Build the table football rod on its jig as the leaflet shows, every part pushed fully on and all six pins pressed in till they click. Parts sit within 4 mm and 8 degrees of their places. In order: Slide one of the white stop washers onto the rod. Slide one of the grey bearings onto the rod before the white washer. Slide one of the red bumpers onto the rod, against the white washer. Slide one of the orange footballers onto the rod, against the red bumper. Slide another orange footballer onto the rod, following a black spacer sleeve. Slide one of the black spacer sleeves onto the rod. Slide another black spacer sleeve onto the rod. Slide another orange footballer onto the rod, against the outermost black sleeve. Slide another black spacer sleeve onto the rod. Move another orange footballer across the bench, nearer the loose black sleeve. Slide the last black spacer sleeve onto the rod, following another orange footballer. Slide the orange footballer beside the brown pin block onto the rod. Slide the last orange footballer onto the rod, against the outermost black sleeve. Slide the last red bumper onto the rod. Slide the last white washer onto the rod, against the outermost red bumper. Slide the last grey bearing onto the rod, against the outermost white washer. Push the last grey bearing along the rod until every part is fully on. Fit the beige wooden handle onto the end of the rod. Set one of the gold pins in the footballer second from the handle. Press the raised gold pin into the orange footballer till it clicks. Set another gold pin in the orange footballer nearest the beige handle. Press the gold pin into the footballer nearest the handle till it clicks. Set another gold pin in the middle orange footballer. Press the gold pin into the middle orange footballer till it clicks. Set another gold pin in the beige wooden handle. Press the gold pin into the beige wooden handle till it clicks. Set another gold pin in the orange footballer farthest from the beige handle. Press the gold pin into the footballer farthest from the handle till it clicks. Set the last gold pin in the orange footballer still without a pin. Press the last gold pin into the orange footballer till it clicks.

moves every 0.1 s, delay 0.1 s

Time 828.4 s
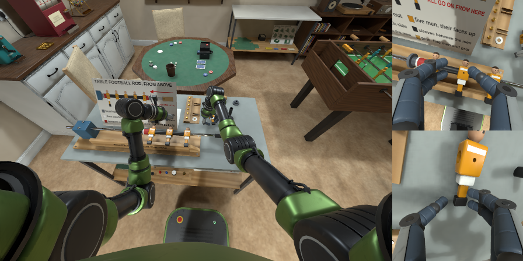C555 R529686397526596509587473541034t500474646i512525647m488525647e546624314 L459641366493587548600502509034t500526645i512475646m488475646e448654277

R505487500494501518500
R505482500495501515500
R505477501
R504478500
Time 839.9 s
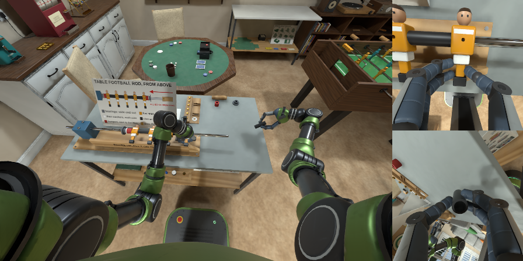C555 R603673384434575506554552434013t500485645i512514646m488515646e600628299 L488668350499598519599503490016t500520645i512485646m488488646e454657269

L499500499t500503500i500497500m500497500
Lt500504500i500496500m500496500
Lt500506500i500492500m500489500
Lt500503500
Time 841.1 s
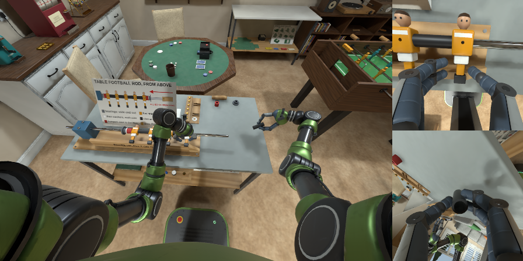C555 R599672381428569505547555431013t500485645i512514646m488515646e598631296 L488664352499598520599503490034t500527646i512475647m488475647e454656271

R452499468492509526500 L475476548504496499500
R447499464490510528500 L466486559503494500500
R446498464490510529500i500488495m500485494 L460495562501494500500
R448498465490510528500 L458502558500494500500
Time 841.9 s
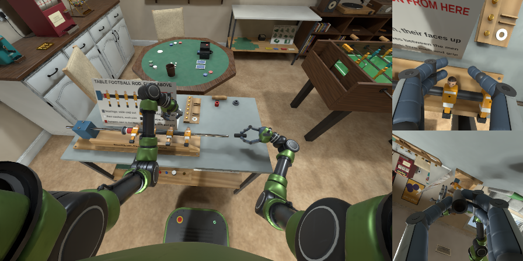C555 R568671360404522514500552415013t500485645i512514646m488515646e576654267 L467659385498598521600502502034t500527646i512475647m488475647e450646296

L492501508
hold
hold
hold
R493500500499497500500
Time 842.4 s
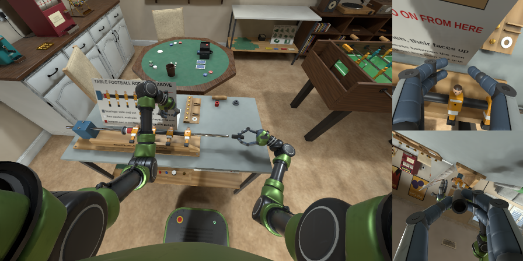C555 R565671358403517516495550414013t500485645i512514646m488515646e572656262 L463659389497598521600502503034t500527646i512475647m488475647e448644299

R486500501499495500500
R483500502
R483500501
R485500500
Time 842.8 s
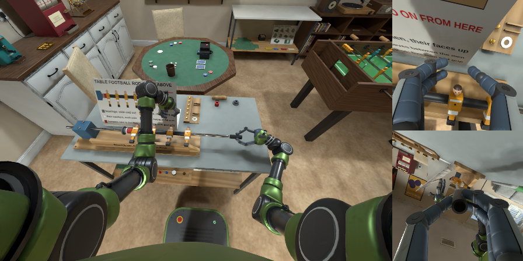C555 R562671359402517511498550413013t500485645i512514646m488515646e572656264 L464659389497598521600502503034t500527646i512475647m488475647e448644299

R483499500
R479499500
R474499501
R469500501
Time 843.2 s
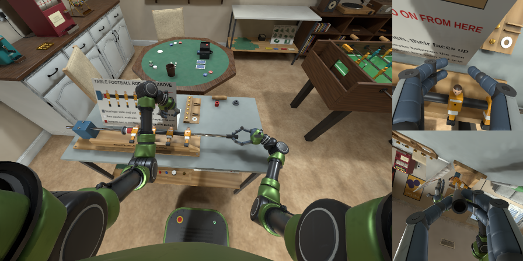C555 R556671359402517511499550413013t500485645i512514646m488515646e570656262 L464659389497598521600502503034t500527646i512475647m488475647e448644299

R468499501
R471500501
R476499500
R485499500
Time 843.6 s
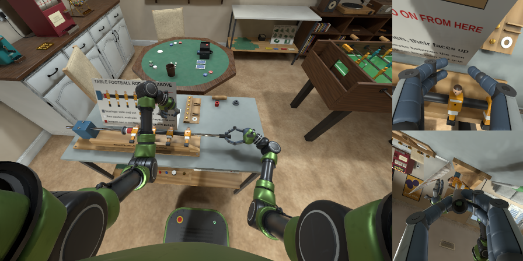C555 R546671360402517511499549413013t500485645i512514646m488515646e567657259 L464660389497598521600502503034t500527646i512475647m488475647e448644299

hold
R497500499
hold
hold
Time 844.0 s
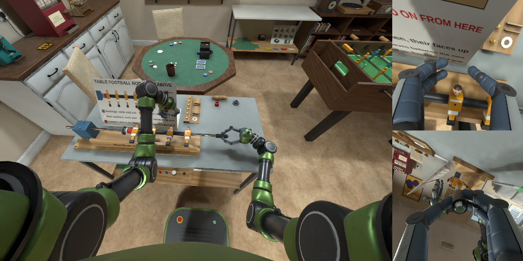C555 R542671360402517511499550413013t500485645i512514646m488515646e566657258 L464660389497598521600502503034t500527646i512475647m488475647e448644299

hold
R500499499500500499500t500507498i500494498m500492497
Rt500501500i500500501m500500501
Rt500499500i500502500m500502500
Rt500498500i500502500m500503500
Rt500497499i500503499m500503499
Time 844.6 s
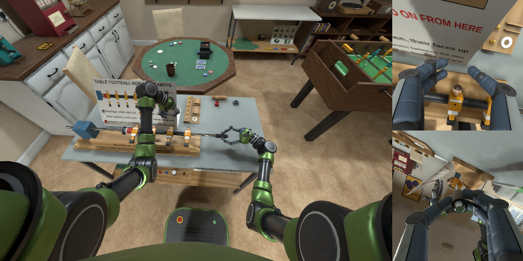C555 R542671360402517511499550413016t500483646i512516647m488516647e566657258 L464659389497598521600502503034t500527646i512475647m488475647e448644299

Rt500492500i500508500m500508500
Rm500507500
hold
hold
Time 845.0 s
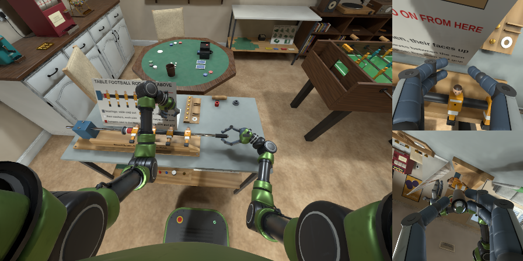C555 R542671360402518511499550413029t500476645i512522646m488523647e566657258 L464659389497598521600502503034t500527646i512475647m488475647e448644299

hold
R502499499 L497499499
R506499498 L493499500
R513500498 L486499500
R520500498 L478500500
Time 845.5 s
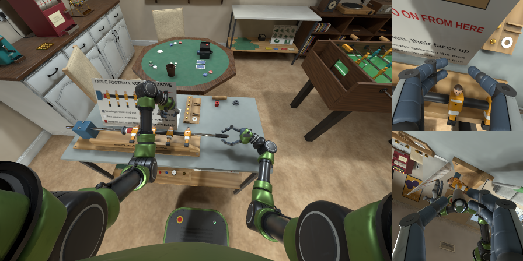C555 R543671360402518511499550413033t500475645i512524647m488525647e566657259 L463659389497598521600502503034t500527646i512475647m488475647e448644299

R529496498500500499500 L471500501
R536489498498500496500 L465499501
R539478499496500492500 L466499501
R536465501494500487500 L471499501
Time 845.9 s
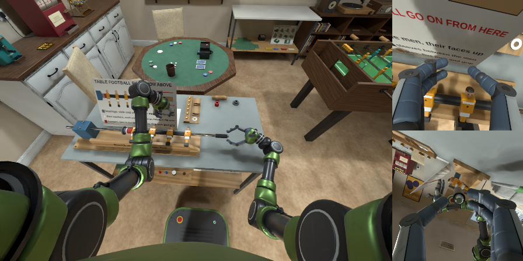C555 R551670360402519511499549413033t500475645i512524647m488525647e568657261 L454660389497598521600502503034t500527646i512475647m488475647e445643300

R530456503494500485500 L480499500
R523452504494500485500
R518456504494500487500 L496499499
R513463503495500490500
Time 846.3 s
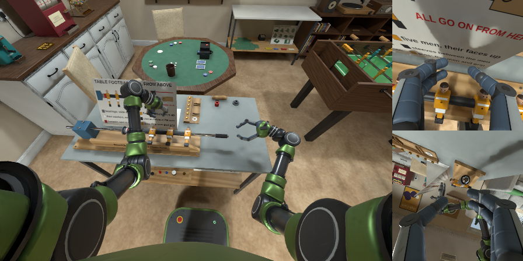C555 R563658360407534510506543410033t500475645i512524647m488525647e573655265 L446659390497598521600502503034t500527646i512475647m488475647e441643301

R508474502497500493500
hold
hold
hold
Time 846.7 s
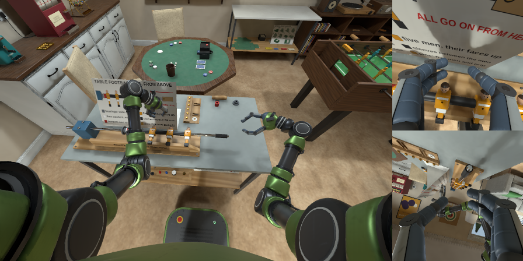C555 R566648362410544508510538408033t500475645i512524647m488525647e576654269 L446660389497598521600502503034t500527646i512475647m488475647e441643300

R500499499500500500500
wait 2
B500503500
B500508500
B500515500
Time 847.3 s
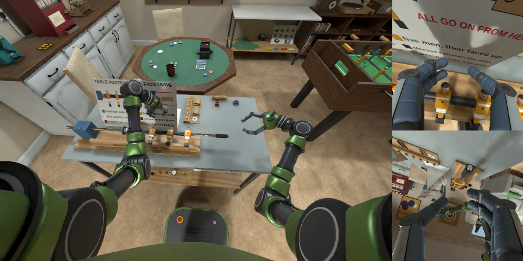C555 R566648362411544508510538408033t500475645i512524647m488525647e575654269 L446659389497598521600502503034t500527646i512475647m488475647e441643300

B501521500
B501528500
B501533500
B501539500
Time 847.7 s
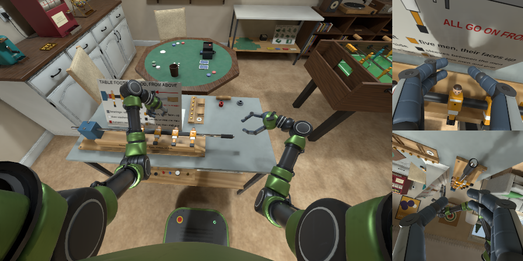C555 R566648362411544508510538408033t500475645i512524647m488525647e577654269 L446659389497598521600502503034t500527646i512475647m488475647e442643300

B502544500
B502550500
B501554500
B501559500
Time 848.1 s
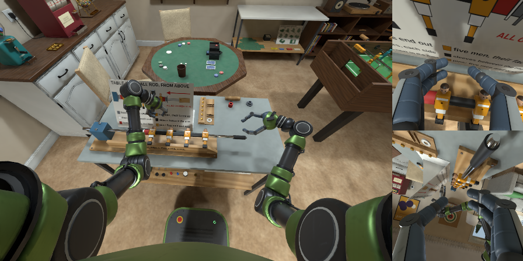C555 R566648362410544508510538408033t500475645i512524647m488525647e578654269 L446659390497598521600503503034t500527646i512475647m488475647e443643300

B502562501
B502566501
B502569500
B502573500
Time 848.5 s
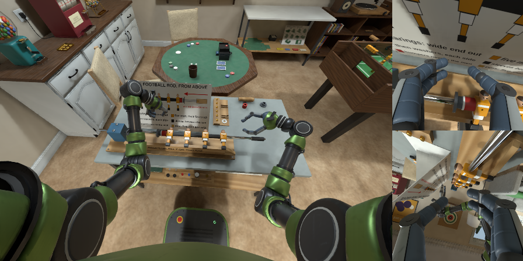C555 R566648362411544508510538408033t500475645i512524647m488525647e579654269 L446659389497598521600502503034t500527646i512475647m488475647e444643300

B503575500
B502577500
B502578500
B502578501
